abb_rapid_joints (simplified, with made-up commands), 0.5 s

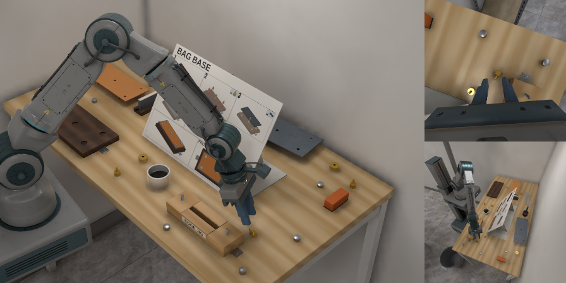R joints 12 37 -31 106 26 25 2, 498 -350 58, 16 -27 -95, -85 -52 0, 28. Torso joints 485. Base. Camera -254 -1243 1202, 46 64 -62, 81 -58 0
MoveAbsJ [12.1,37.0,-31.2,106.5,25.8,25.4,1.6], v10, fine, tool0;
g_MoveTo 28.0;
Set_torso [484.6];
Set_base [0.0,0.0,0.0];

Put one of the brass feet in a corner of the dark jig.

MoveAbsJ [-1.5,44.9,-45.8,105.9,28.4,24.3,25.3], v150, fine, tool0;
